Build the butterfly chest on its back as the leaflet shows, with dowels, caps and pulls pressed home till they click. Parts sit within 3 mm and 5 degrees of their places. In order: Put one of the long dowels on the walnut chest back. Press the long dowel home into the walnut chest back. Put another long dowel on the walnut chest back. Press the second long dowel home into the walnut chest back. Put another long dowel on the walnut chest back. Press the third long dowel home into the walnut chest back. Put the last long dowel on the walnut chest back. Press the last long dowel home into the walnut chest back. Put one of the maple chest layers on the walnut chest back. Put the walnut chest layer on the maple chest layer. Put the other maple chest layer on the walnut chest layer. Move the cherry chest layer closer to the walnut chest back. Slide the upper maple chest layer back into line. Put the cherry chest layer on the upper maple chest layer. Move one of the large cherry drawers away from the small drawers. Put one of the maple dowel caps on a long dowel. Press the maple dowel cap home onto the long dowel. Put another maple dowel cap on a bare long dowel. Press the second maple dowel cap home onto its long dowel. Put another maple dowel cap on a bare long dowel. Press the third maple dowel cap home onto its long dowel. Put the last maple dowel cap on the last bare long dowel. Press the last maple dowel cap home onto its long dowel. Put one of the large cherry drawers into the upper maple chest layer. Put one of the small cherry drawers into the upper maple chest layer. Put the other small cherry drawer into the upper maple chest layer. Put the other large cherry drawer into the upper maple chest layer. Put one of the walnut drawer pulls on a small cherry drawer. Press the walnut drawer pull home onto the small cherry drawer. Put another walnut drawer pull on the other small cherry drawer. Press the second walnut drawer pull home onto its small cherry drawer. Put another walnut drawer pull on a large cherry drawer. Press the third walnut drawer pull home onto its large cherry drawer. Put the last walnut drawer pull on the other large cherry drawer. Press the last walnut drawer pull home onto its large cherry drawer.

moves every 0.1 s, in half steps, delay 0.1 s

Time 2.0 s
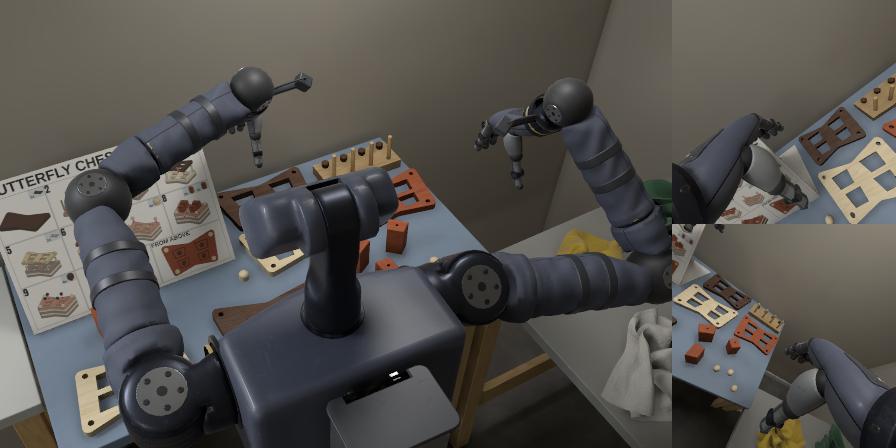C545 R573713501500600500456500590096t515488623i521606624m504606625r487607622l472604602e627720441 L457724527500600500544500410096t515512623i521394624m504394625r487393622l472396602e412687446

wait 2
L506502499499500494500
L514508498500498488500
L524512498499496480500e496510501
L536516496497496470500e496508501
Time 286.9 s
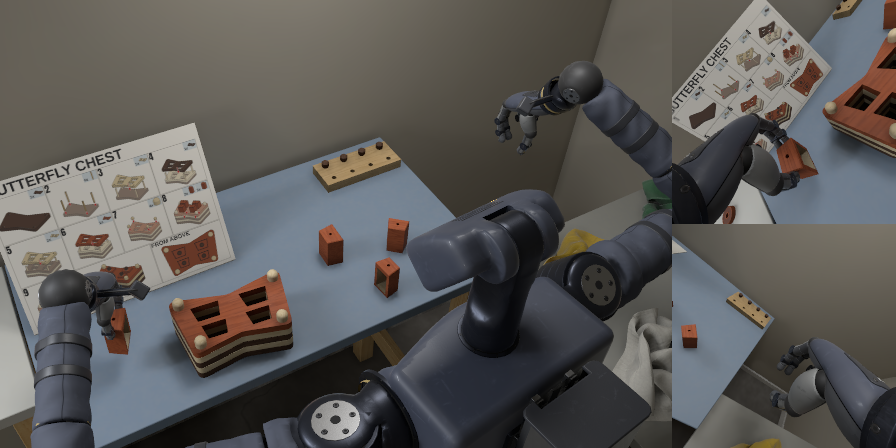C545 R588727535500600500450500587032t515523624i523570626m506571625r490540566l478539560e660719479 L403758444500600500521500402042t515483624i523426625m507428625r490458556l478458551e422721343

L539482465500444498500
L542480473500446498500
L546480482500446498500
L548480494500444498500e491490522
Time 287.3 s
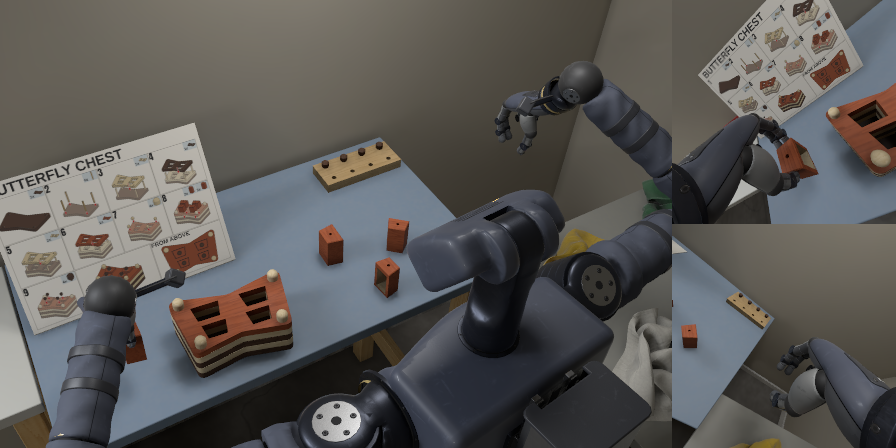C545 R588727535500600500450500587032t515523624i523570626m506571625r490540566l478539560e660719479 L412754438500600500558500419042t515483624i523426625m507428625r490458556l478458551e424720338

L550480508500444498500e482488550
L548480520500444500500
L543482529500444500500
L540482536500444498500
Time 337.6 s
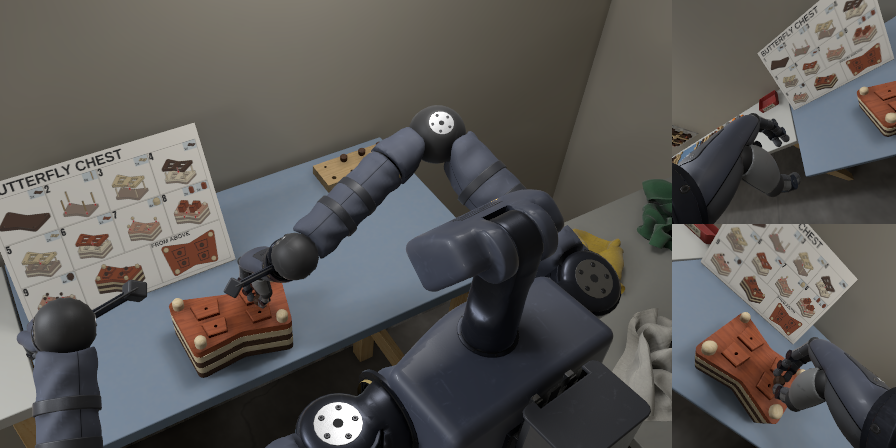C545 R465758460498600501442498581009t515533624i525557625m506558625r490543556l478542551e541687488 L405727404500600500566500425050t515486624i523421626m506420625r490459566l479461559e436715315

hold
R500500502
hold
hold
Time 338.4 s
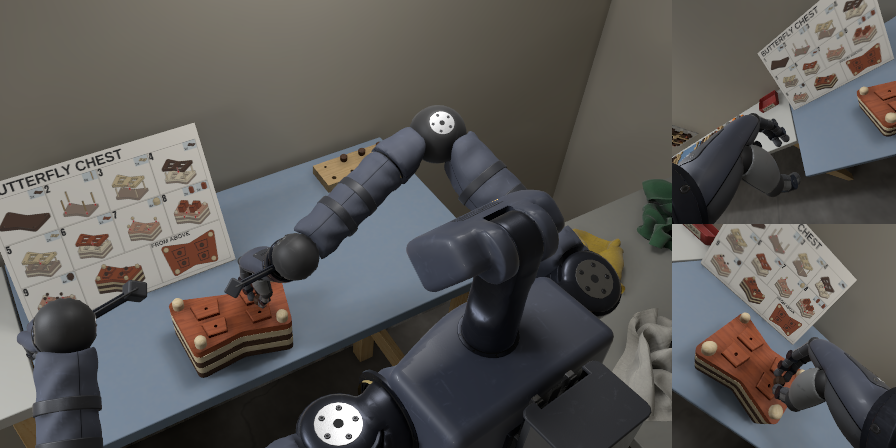C545 R465758460498600501442498581009t515533624i524557625m506557625r490543556l478542551e541687488 L405727404500600500566500425050t515486624i523421626m506420625r490459566l479461559e436715315

R501524496507498505500e491534510
R502522498e491536510
R502516498502500502500e495530509
R500512500e497526509
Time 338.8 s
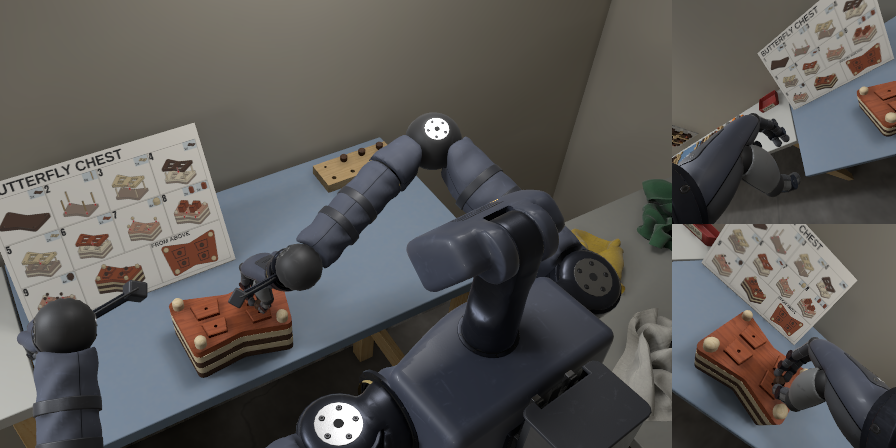C545 R465761459496600504441494581009t516533624i524557625m506557625r490543556l478542551e540694490 L405727404500600500566500425050t515486624i523421626m506420625r490459566l479461559e436715315

R500512500e497524507
Re499514504
hold
hold
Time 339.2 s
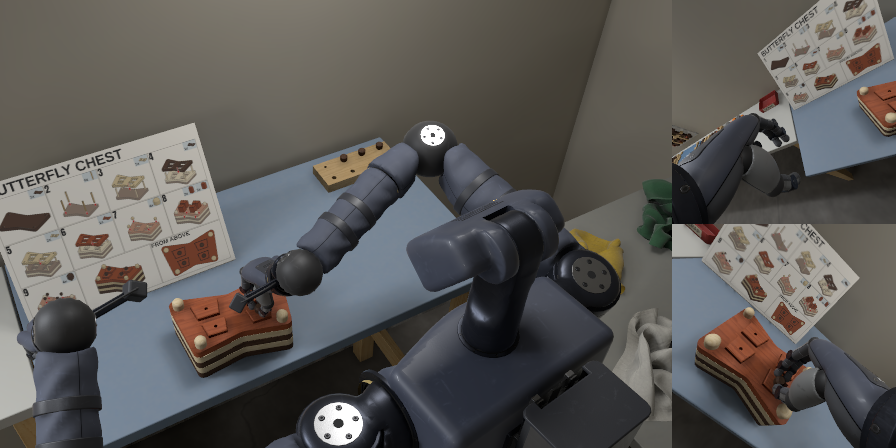C545 R465763459495600504442494581009t516533624i524557625m506557625r490543556l478542551e539697491 L405727404500600500566500425050t515486624i523421626m506420625r490459566l479461559e436715315

hold
hold
R502502500t500506499i499496499m500497499e501508504
Rt500499500i500499500m500499500e501516506
R500500500t500499500i500502500m500502500e501520508
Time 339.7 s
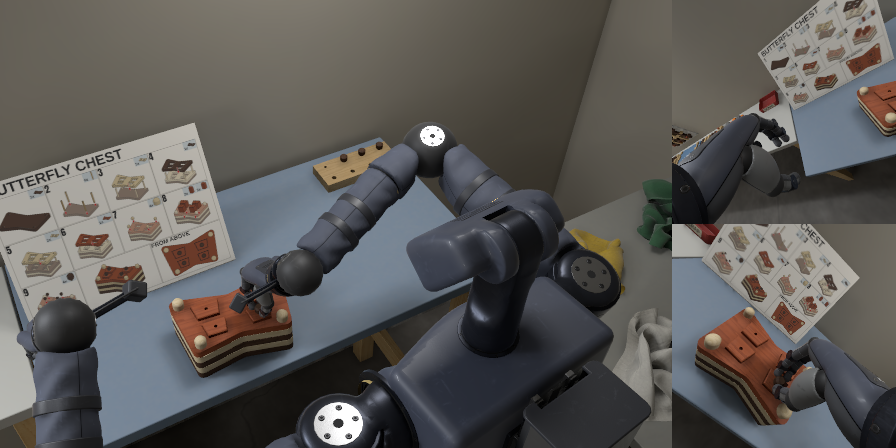C545 R465763459495600504442494581010t515532624i524558626m506558625r490543556l478542551e539699491 L405727404500600500566500425050t515486624i523421626m506420625r490459566l479461559e436715315

R500496502t500498500i500503500m500503500e501518506
R498484502495500495500t500497500i500504500m500504500
R497474505492500491500t500492500i500510500m500509500r500499502l500499501
R488478514495500493500t500494500r500496504l501497503
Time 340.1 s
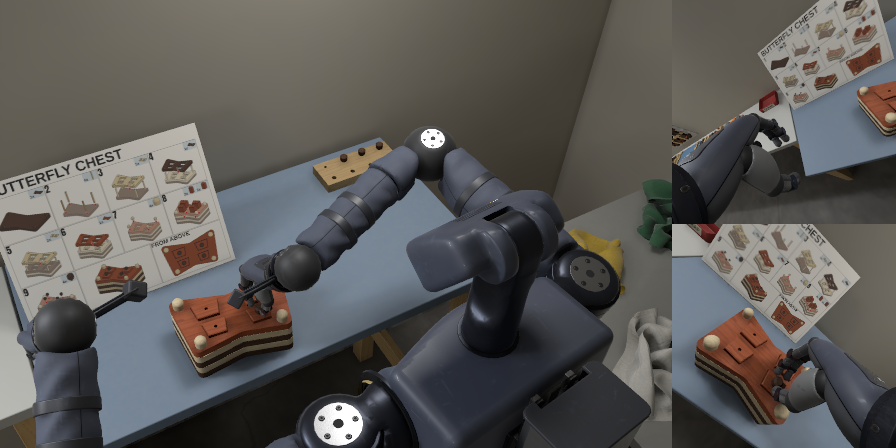C545 R465760460499600501442498581020t515528624i524563626m506563625r490543556l478541551e540700492 L405727404500600500566500425050t515486624i523421626m506420625r490459566l479461559e436715315

R484492525497500496500t500497500r500499505l501498505
R484504525m501502500r500499503l501499503
R489510518r499501505l500500502
R495516509l500500502
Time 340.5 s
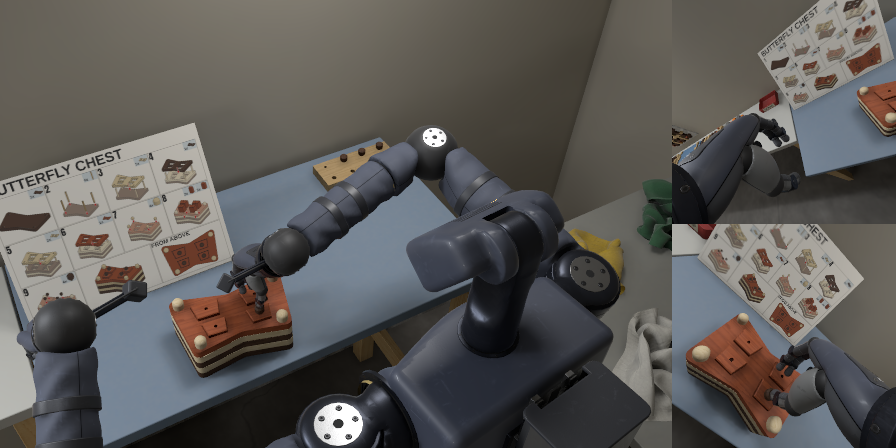C545 R462760464500600500441500581029t515525624i524569626m506568625r490541561l479539555e540701493 L405727404500600500566500425050t515486624i523421626m506420625r490459566l479461559e436715315

R500518502
R500524502r500500502l501500502
R500530502l501500502
hold
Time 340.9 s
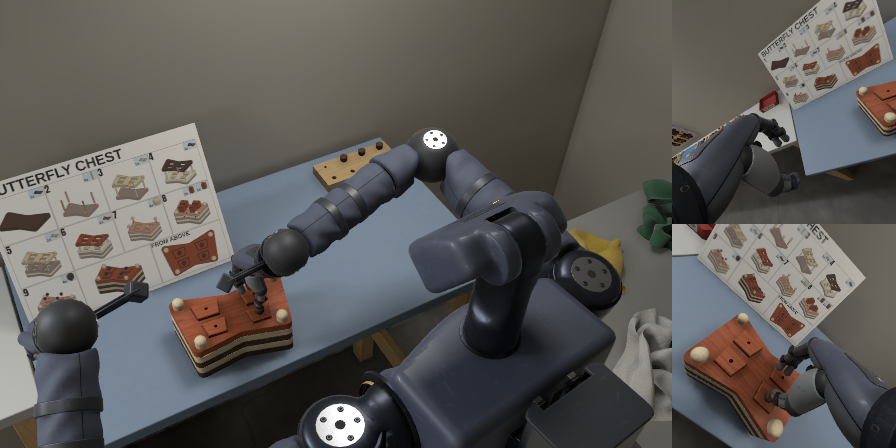C545 R462761464499600499441500581028t515525624i524569626m507569625r490541565l479539558e540702493 L405727403500600500566500425050t515486624i523421626m506420625r490459566l479461559e436715315

R501530504r500499501l500500501
R499530504l500500501
Rt500499501
Rt500499502
hold
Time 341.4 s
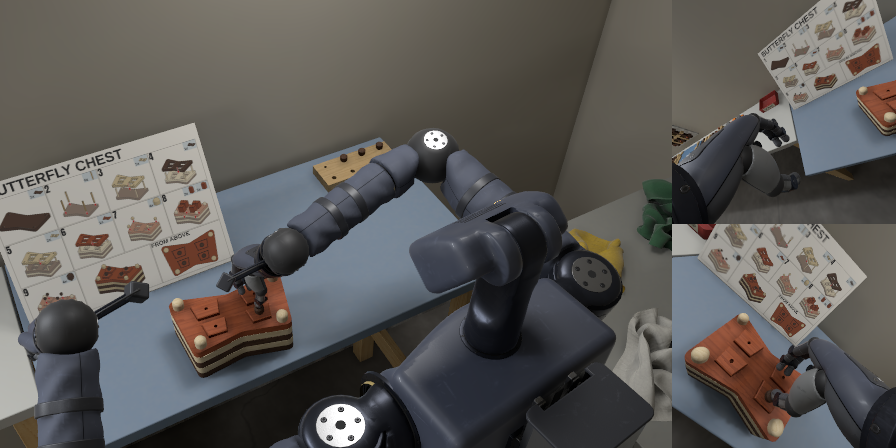C545 R462761464500600499441501581028t514526624i524569626m507569625r490540566l479539560e540702493 L405727403500600500566500425050t515486624i523421626m506420625r490459566l479461559e436715315

Rt501498502
hold
R501528504t501497501m500501500
R501506504t501496501
R501482506t501496501m500501500e504480497
R505466515e512470502
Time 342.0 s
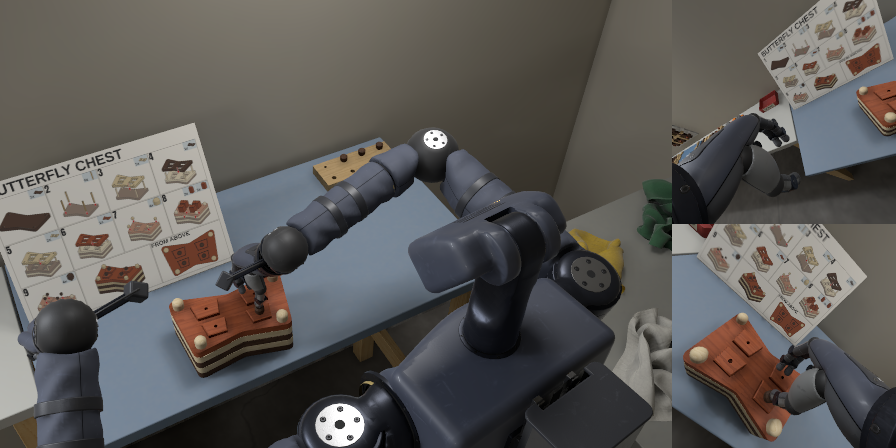C545 R462760465501600499442501581032t515523625i524569626m507569625r490540566l479539560e541701493 L405728404500600500566500425050t515486624i523421626m506420625r490459566l479461559e436716315

R513460530t500500499e527478516
R523472555t500501499e541492530
R530488582t500502499e557498539
R532500598e566500542
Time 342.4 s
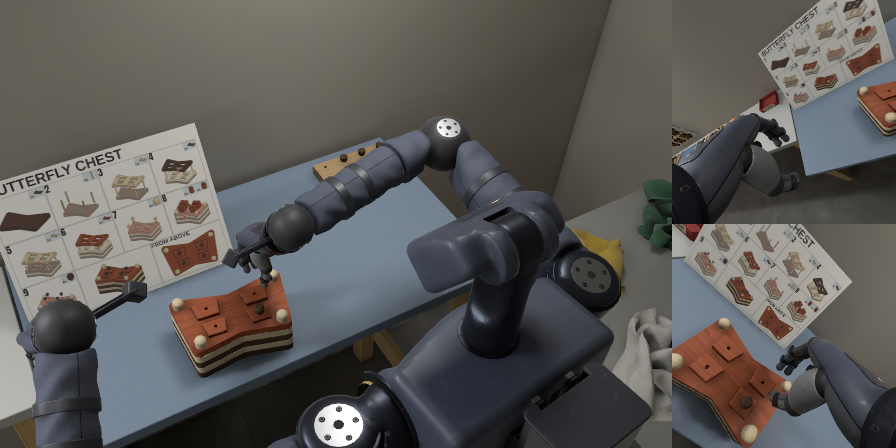C545 R466754476500600500441500581031t516523624i524569626m507570625r490540566l479539560e549698499 L405727403500600500566500425050t515486624i523421626m506420625r490459566l479461559e436716315

R535506602
R537508599
R537510599
R535512600
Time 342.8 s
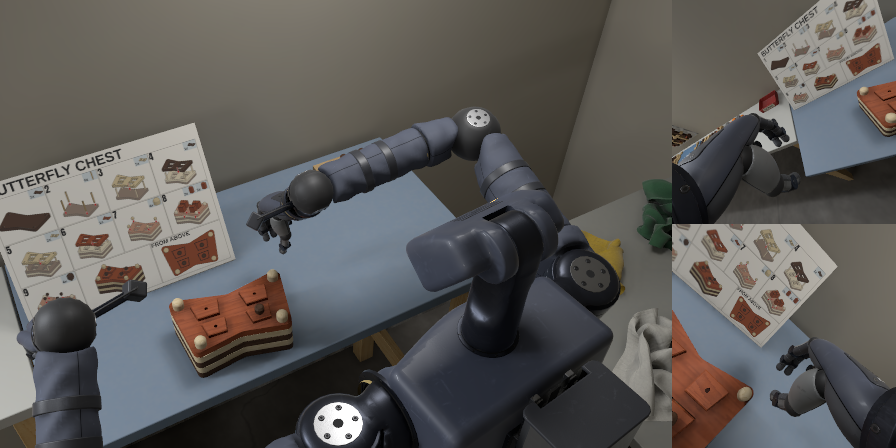C545 R473755498500600500441500581031t516524624i524569626m507570625r490540566l479539560e564701507 L405727404500600500566500425050t515486624i523421626m506420625r490459566l479461559e436715315

R535514600e560512522
R535514600e558512519
R535510600e553514515
R537512599e547514513
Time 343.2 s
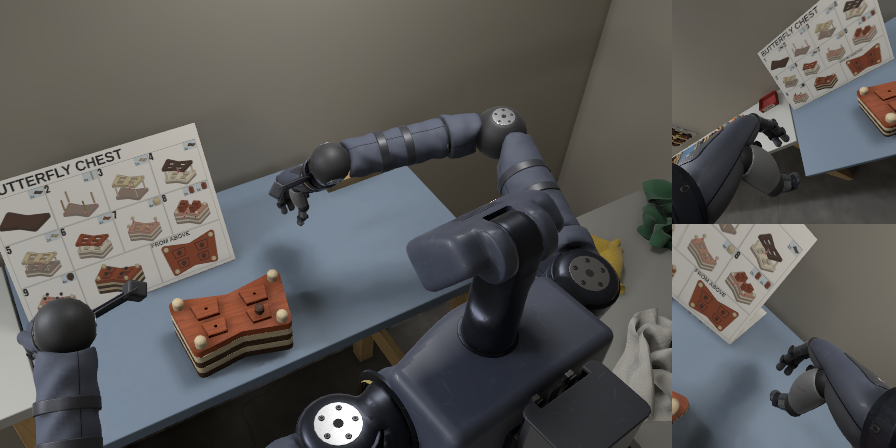C545 R481758519500600500441500581031t516524624i524569626m507570625r490540566l479539560e576704511 L405727404500600500566500425050t515486624i523421626m506420625r490459566l479461559e436715315

R535512602
R535512602
R535512600
R535510600
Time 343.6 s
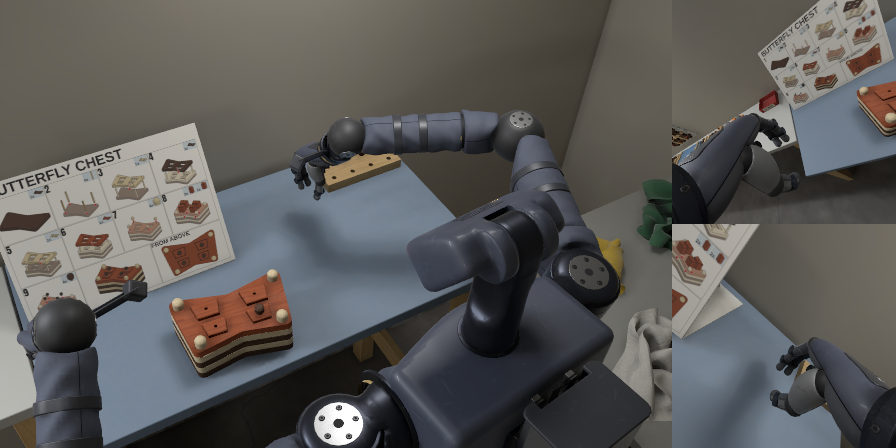C545 R489761541500600500441500581031t516524624i524569626m507570625r490540566l479539560e584708513 L405727404500600500566500425050t515486624i523421626m506420625r490459566l479461559e436715315

R535512600e517514503
R535512600e509514503
R535512600e500518502
R535514600e492520501
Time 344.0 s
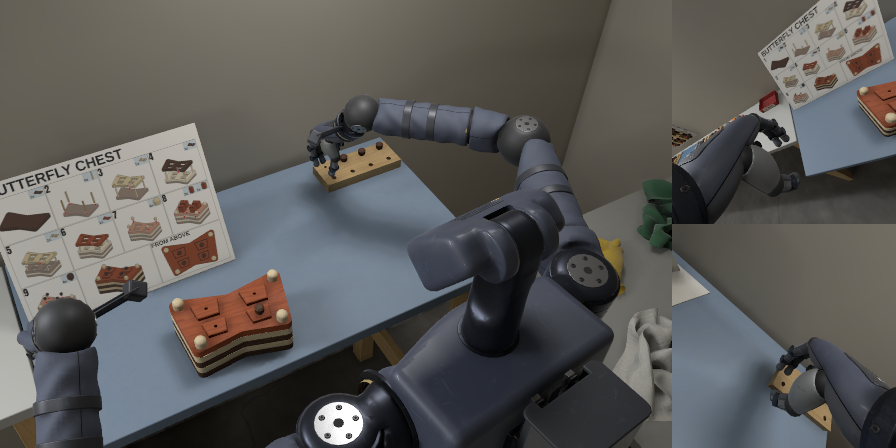C545 R497763563501600500441501581031t516524624i524569626m507570625r490540566l479539560e586711513 L405727404500600500566500425050t515486624i523421626m506420625r490459566l479461559e436715315

R532516598e484518499
R531524592
R530528582
R522532561
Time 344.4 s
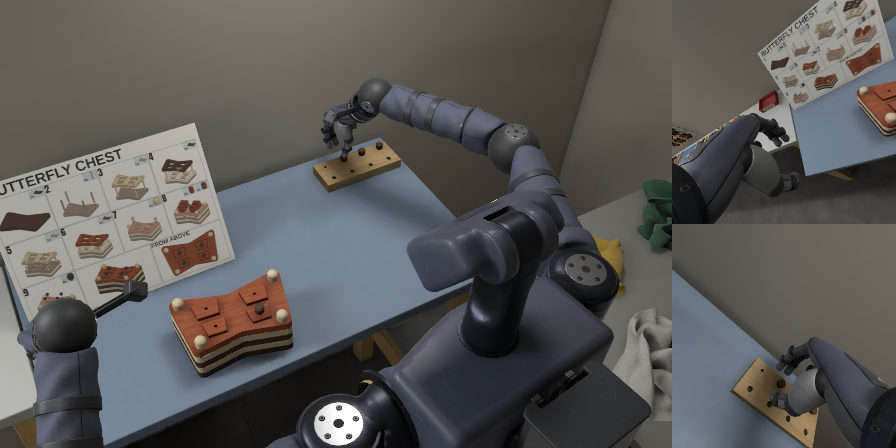C545 R503768583500600499441501581031t516524624i524569626m507570625r490540566l479539560e580717513 L405727404500600500566500425050t515486624i523421626m506420625r490459566l479461559e436715315

R515534540
R507522519
hold
hold
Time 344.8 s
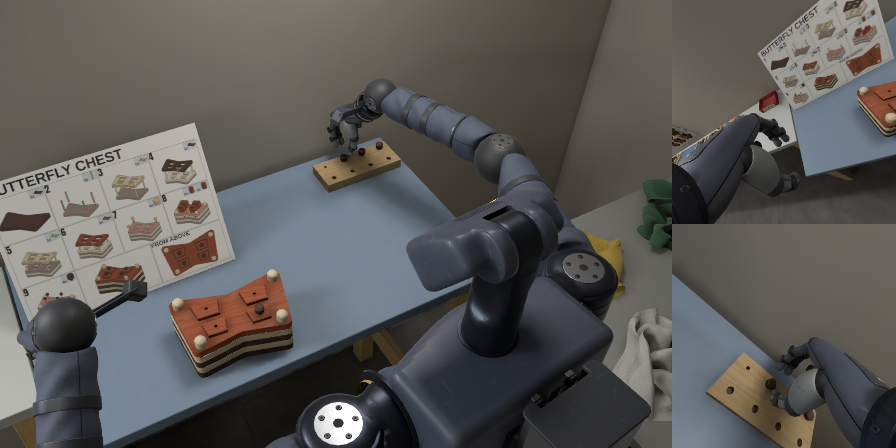C545 R505773588500600500441500581031t516524624i524569626m507570625r490540566l479539560e576720512 L405727404500600500566500425050t515486624i523421626m506420625r490459566l479461559e436715315

hold
hold
R500500502
hold
hold
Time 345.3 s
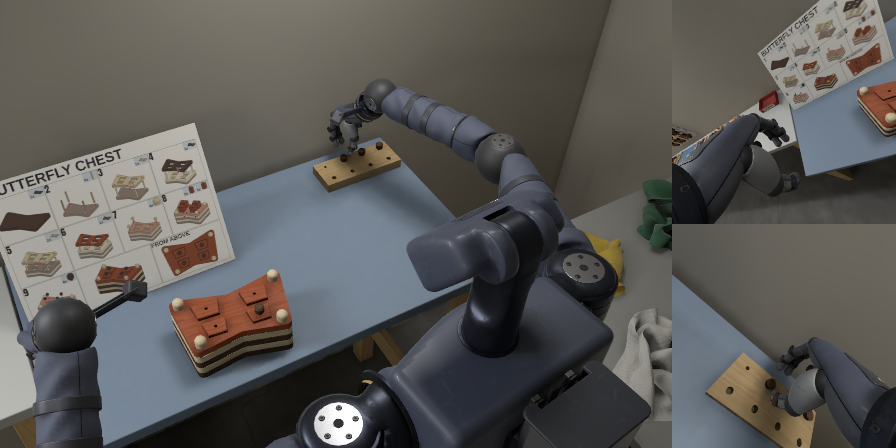C545 R505773588500600500441500581031t516524624i524569626m507570625r490540566l479539560e576720512 L405727404500600500566500425050t515486624i523421626m506420625r490459566l479461559e436715315

hold
R500516500
R500534500
R500538500
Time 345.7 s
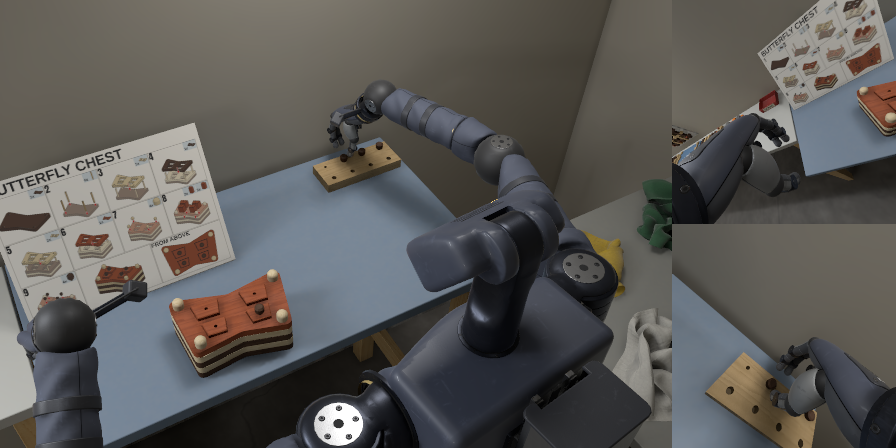C545 R505776588500600500441500581031t516524624i524569626m507570625r490540566l479539560e576722512 L405727404500600500566500425050t515486624i523421626m506420625r490459566l479461559e436715315

R500528500
R500514498
R500504498
hold
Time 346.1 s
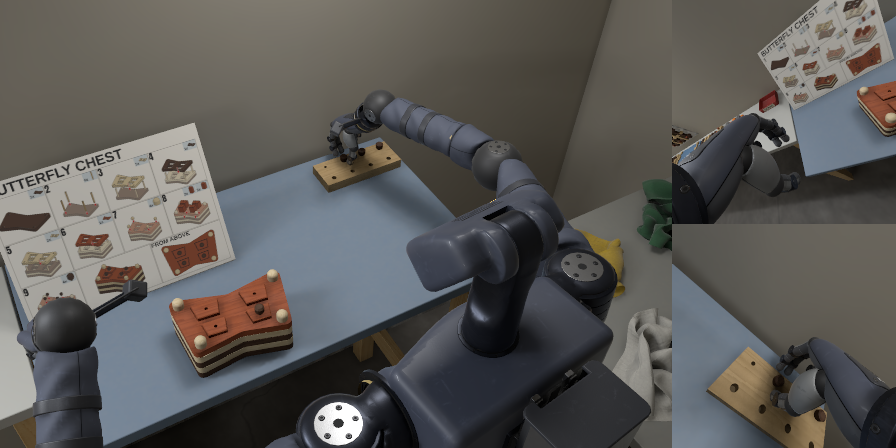C545 R505780588500600500441500581031t516524624i524569626m507570625r490540566l479539560e576724512 L405727404500600500566500425050t515486624i523421626m506420625r490459566l479461559e436715315

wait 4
Rt499505500i499493499m500495500
hold
R498500500i500494500m500495500
Rt500504500i500496500m500495500
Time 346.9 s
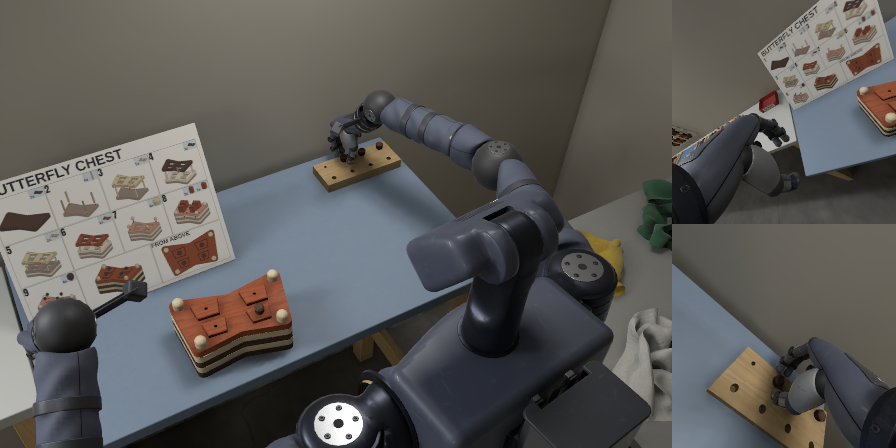C545 R505780588500600500441500581021t515528624i523563625m507565625r490540566l479539560e575724512 L405727404500600500566500425050t515486624i523421626m506420625r490459566l479461559e436715315

Rt500504500i500496500m500495500
Rt500504500i500495500m500495500
Rt500504500i500496500m500495500
Rt501500500i500501500m500495500
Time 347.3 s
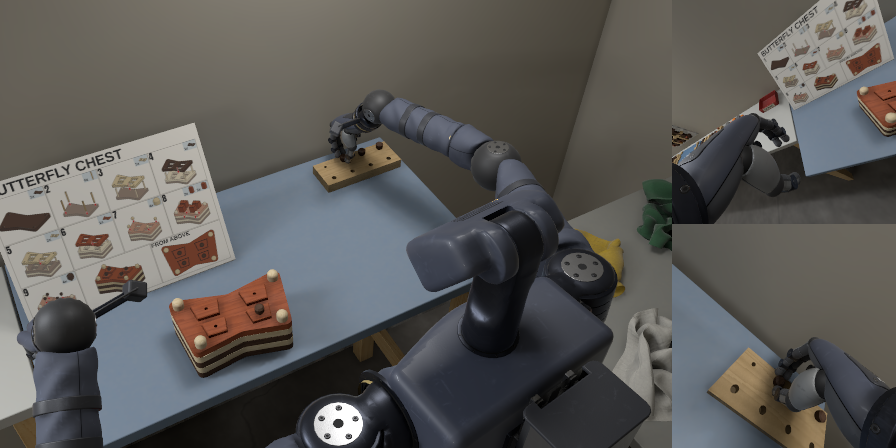C545 R505780588500600500441500581013t515531625i524559626m507560625r490540566l479539560e575724512 L405727404500600500566500425050t515486624i523421626m506420625r490459566l479461559e436715315

Rt500502500i500498500m500499500
Rt501507498i499496499m499499499r500500499l500500499
Rt501512497i499494498m499497498r500500497l501500497
hold
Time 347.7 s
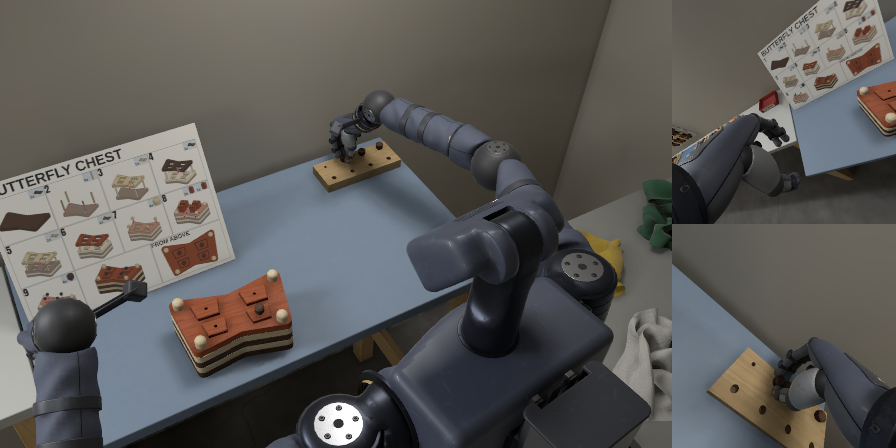C545 R505780588500600500441500581011t515532625i524558626m506558625r490540565l478539559e575724512 L405727404500600500566500425050t515486624i523421626m506420625r490459566l479461559e436715315

Ri499494498m500496498r500500497l501501497
Rt501510497r500500497l501501497
Ri499493498m500496498
Rr500500497l500500498
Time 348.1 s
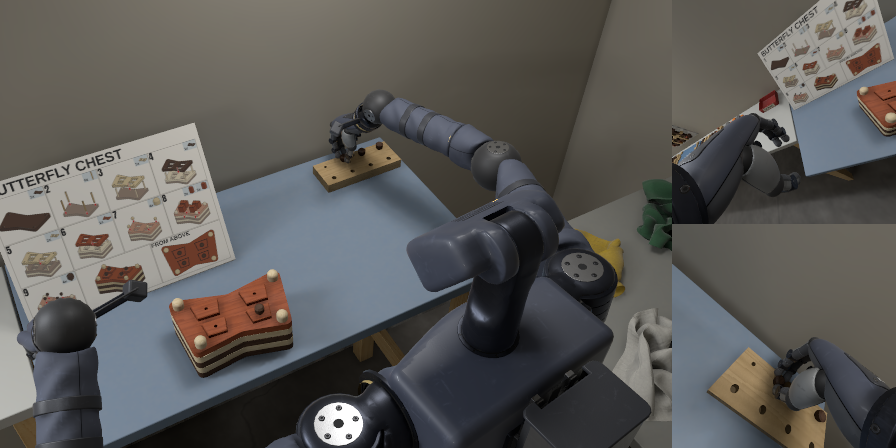C545 R505780588500600500441500581010t515533624i524558626m506558625r490540561l479540555e575724512 L405727404500600500566500425050t515486624i523421626m506420625r490459566l479461559e436715315

Rt501511497l500500498
R500492500r500501497l500500498
R500482500i498493498l500501498
R499468492500498500500t501512497r500501498
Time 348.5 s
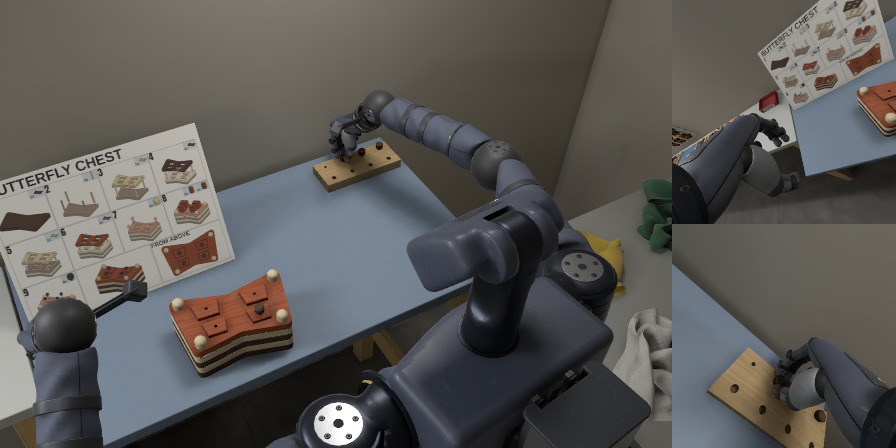C545 R505779588500600500441500581010t515533624i525558626m506558625r490541558l479540553e575723512 L405727404500600500566500425050t515486624i523421626m506420625r490459566l479461559e436715315

R492460477500496500500m500495498r500501498l500501499
R483460456500492500500i498492497l500501499e532470507
R470464430500486500500t501512496r500501499e537466504
R463470411500484500500
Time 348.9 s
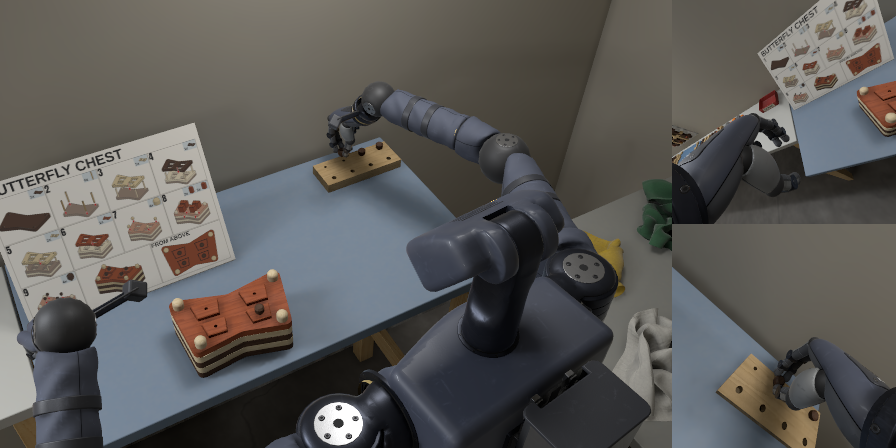C545 R502771581500600500438500578010t514533625i524558626m506558625r490542556l478541551e582717513 L405727404500600500566500425050t515486624i523421626m506420625r490459566l479461559e436715315

R459476401500484500500t501514496r500501499
R457482398498484500500
R455484398498484500500
R457486398500484500500t502513496e500480498
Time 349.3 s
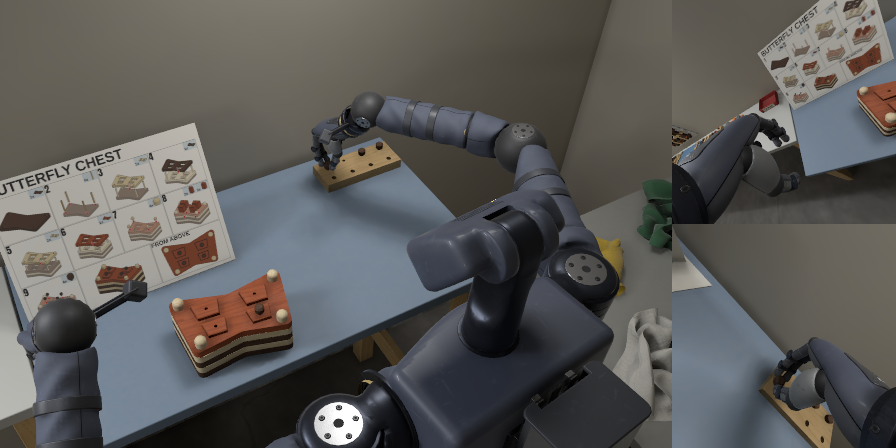C545 R493766560500600500429500570010t514533624i524558626m506558625r490543556l478542551e585714514 L405727404500600500566500425050t515486624i523421626m506420625r490459566l479461559e436715315

R457486398500482500500
R457484400498482500500
R457484400498484500500
R457486400500484500500
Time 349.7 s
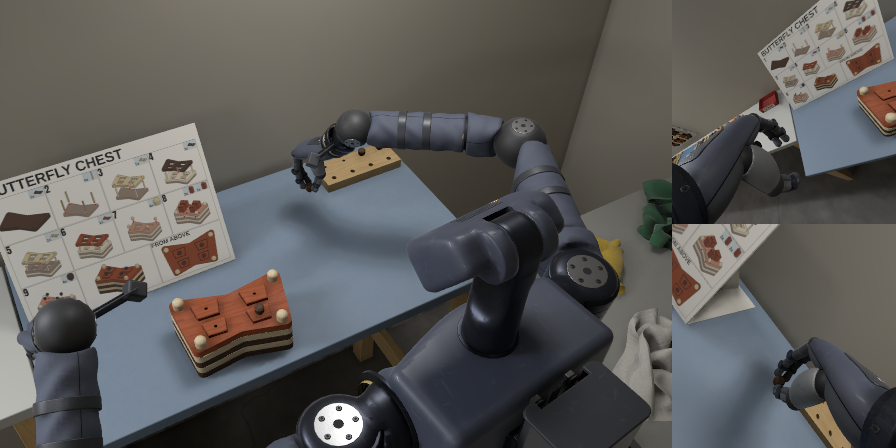C545 R484763538500600500421499561010t514533624i524558626m506558625r490543556l478542551e583711513 L405727404500600500566500425050t515486624i523421626m506420625r490459566l479461559e436716316

R457486398500484500500e466484493
R457486398498484500500e464482492
R457486398500484500500e460486490
R457486400500482500500e458490489
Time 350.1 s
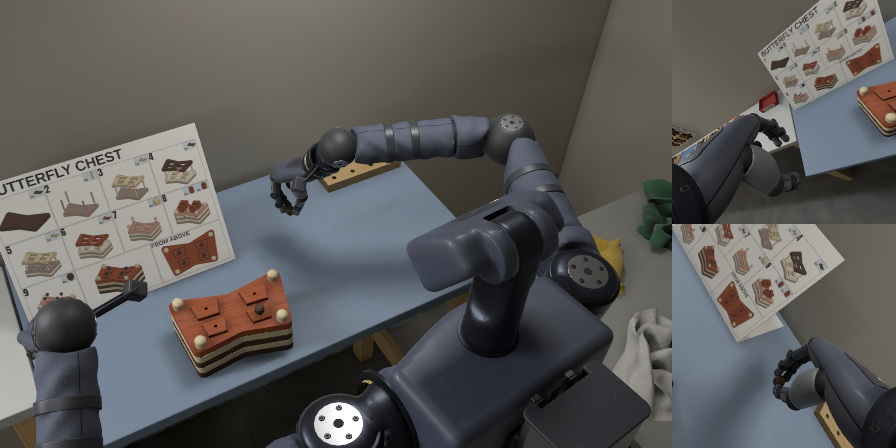C545 R474760516499600500414499551010t514533624i524558626m506558625r490543556l478542551e575707511 L405727404500600500566500425050t515486624i523421626m506420625r490459566l479461559e436715315

R457486400500482500500e453488485
R457486400498484502500e448488482
R455486398498484502500e444488479
R457486398500484500500
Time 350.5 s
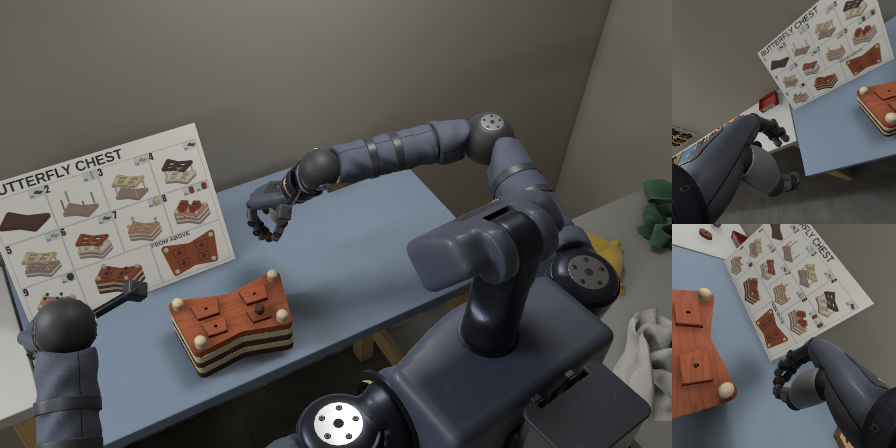C545 R465757495499600501408498540010t514533624i524558626m506558625r490543556l478542551e564705508 L405727404500600500566500425050t515486624i523421626m506420625r490459566l479461559e436715315

R457486400500484500500
R457488400500484500500
R457488400500484500500e437490462
R457492402500484502500e439492460
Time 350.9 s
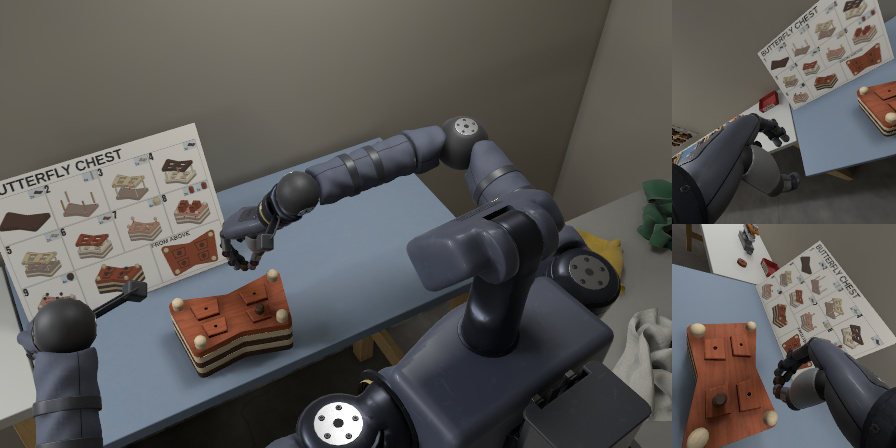C545 R455754473499600501404499528010t514533624i524558626m506558625r490543556l478542551e550703500 L405727404500600500566500425050t515486624i523421626m506420625r490459566l479461559e436715315

R460498405498484502500e442496459
R467510420498486500500
R477522445500490500500
R487524470500494502500e478526487
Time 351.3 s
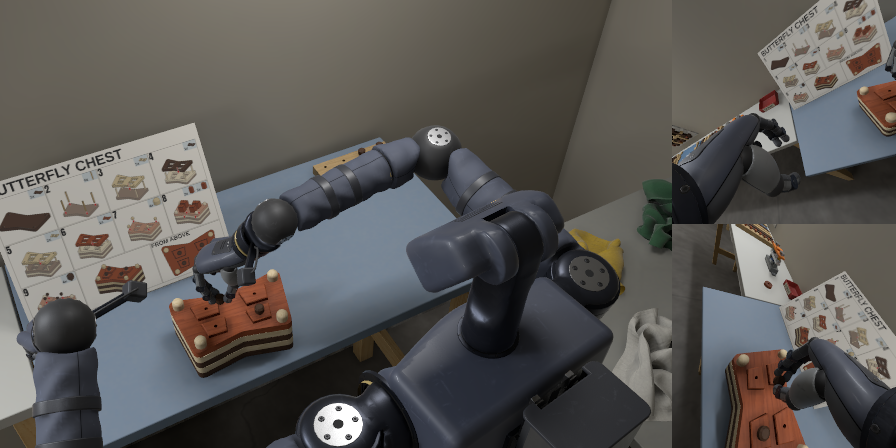C545 R447755454499600500402499518010t514533624i524558626m506558625r490543556l478542551e539704493 L405727404500600500566500425050t515486624i523421626m506420625r490459566l479461559e436716315

R496514488e491520497
Re498508500
hold
hold
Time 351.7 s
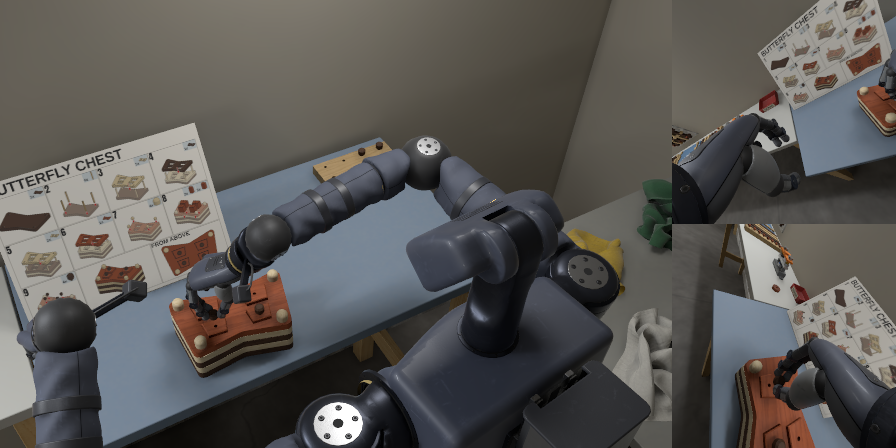C545 R446758451498600500401498516010t514533624i524558626m506558625r490543556l478542551e538706492 L405727404500600500566500425050t515486624i523421626m506420625r490459566l479461559e436715315

hold
hold
hold
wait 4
R500512500498500500500
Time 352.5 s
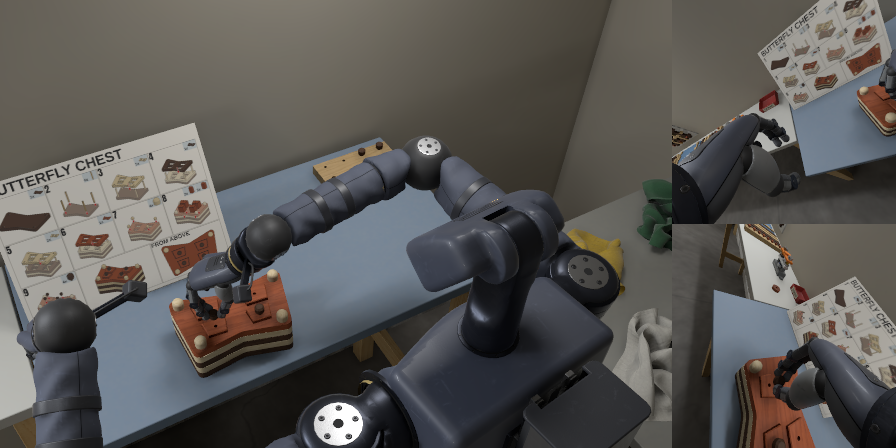C545 R446758451498600500401498516010t514533624i524558626m506558625r490543556l478542551e539706493 L405727404500600500566500425050t515486624i523421626m506420625r490459566l479461559e436715315

R500522502496498501500
R502522502
R502516502
R500512500
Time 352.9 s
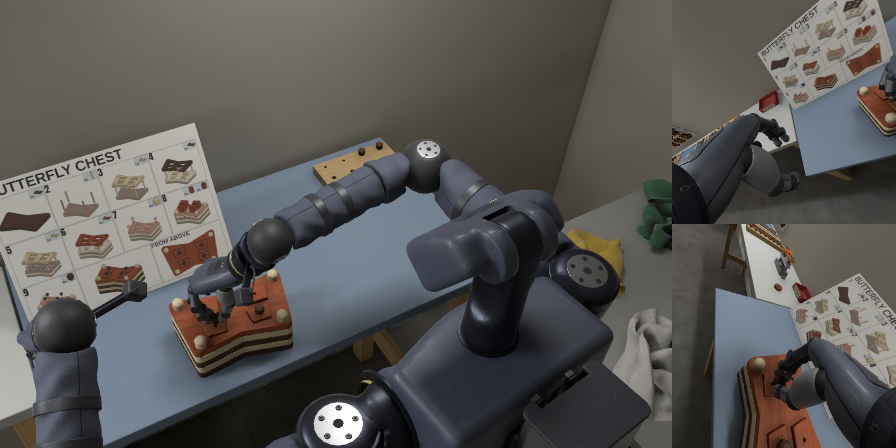C545 R446762452498600499401498516010t514533624i524558626m506558625r490543556l478542551e539709493 L405727404500600500566500425050t515486624i523421626m506420625r490459566l479461559e436715315

R500510498e498518500
R500506498e498518500
hold
R500500502i498491497m500496499
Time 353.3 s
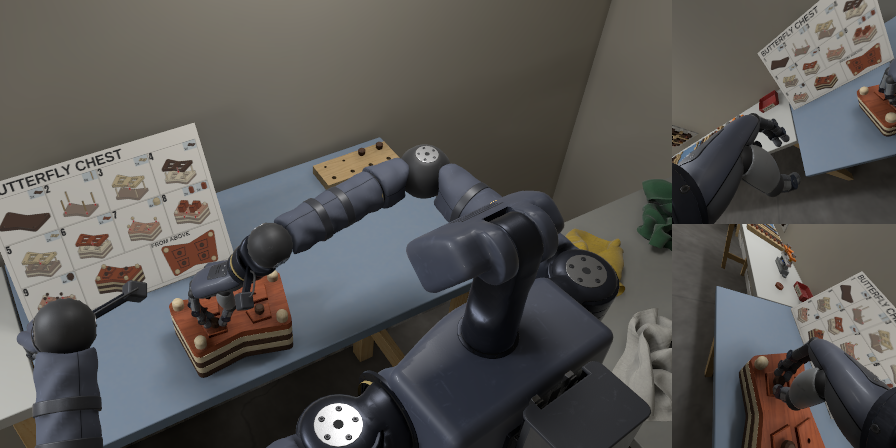C545 R446763452498600499401498516010t514533624i524558626m506558625r490543556l478542551e539712493 L405727404500600500566500425050t515486624i523421626m506420625r490459566l479461559e436716316

hold
hold
hold
Rt501507498i499495498m500498499
R500500500t500501500i501500500m500500499
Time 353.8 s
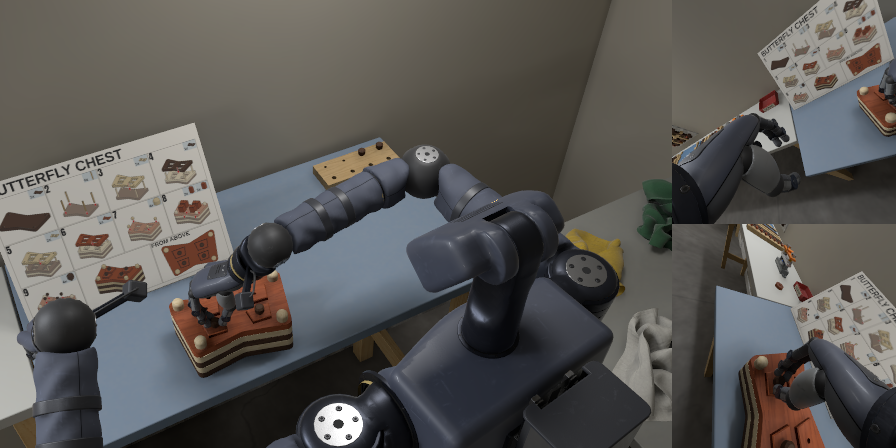C545 R446764452498600499401498516010t514533624i524558626m506558626r490543556l478542551e539712494 L405727404500600500566500425050t515486624i523421626m506420625r490459566l479461559e436716316

Rt500499500i500502500m500502500
R500496500t500497500i500503500m500503500
R500484500502500498500t500496500i499504500m500504500
R496472501503500495500t500493500i499508500m500508500r500499502l500499501
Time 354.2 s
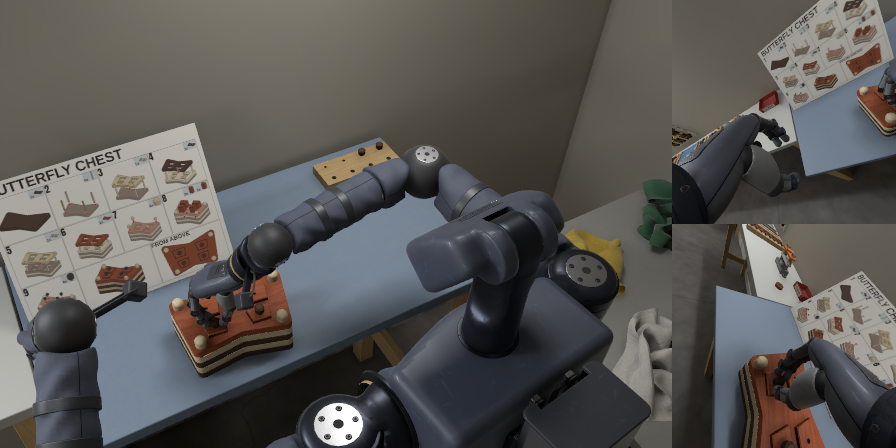C545 R446763452498600499401498516015t514531625i524561626m506561625r490543556l478542551e539711493 L405727404500600500566500425050t515486624i523421626m506420625r490459566l479461559e436716316

R484478501t501494500i500508500m500508500r500498506l501498505
R472490503t501497500r500499504l500499504
R472502505m500502500r500499503l501498504
R480510503r500499505l500499504
